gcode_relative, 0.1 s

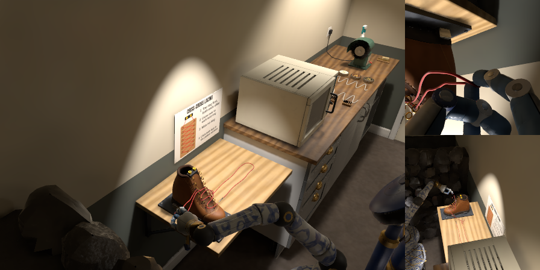R 682 218 939, 74 -49 -45, 66 42 62, 14, tips 0 27 98, 8 4 147, -8 4 147. Base. Camera 121 1125 2038, 38 -75 -54, -87 -48 5

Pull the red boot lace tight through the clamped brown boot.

G91 G1 X-2.7 Y-6.2 Z-5.8 A0.0 B0.0 C0.0 S13.3
